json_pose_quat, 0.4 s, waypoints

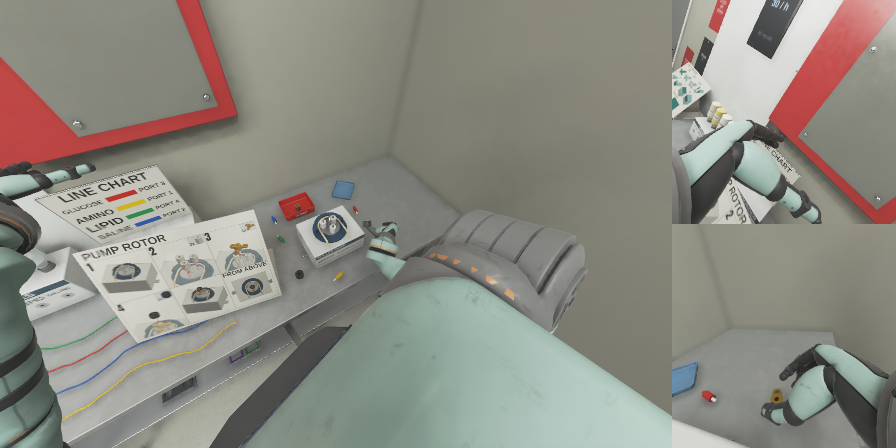R 280 -505 92, 71 -26 -65, -34 -94 0, 22, tips 13 15 104, 13 63 105, 6 36 62. L 507 46 523, 62 -75 -21, -76 -65 8, 81, tips 13 10 103, 18 -89 104, 3 -89 105. Base. Head -45 52. Camera 45 -54 724, 44 -44 -79, -71 -71 0
{"right": {"position": [0.280, -0.505, 0.092], "rotation": [0.071, 0.895, -0.158, 0.411], "gripper": 0.022, "thumb": [0.013, 0.015, 0.104], "index": [0.013, 0.063, 0.105], "middle": [0.006, 0.036, 0.062]}, "left": {"position": [0.507, 0.046, 0.523], "rotation": [0.288, 0.718, -0.303, 0.556], "gripper": 0.081, "thumb": [0.013, 0.010, 0.103], "index": [0.018, -0.089, 0.104], "middle": [0.003, -0.089, 0.105]}, "base": [0.000, 0.000, 0.000], "head": [-0.784, 0.903]}

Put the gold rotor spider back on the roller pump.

{"right": {"position": [0.267, -0.532, 0.043], "rotation": [0.095, 0.883, -0.207, 0.411], "middle": [0.006, 0.037, 0.062]}, "left": {"position": [0.507, 0.046, 0.522]}, "head": [-0.782, 0.901]}
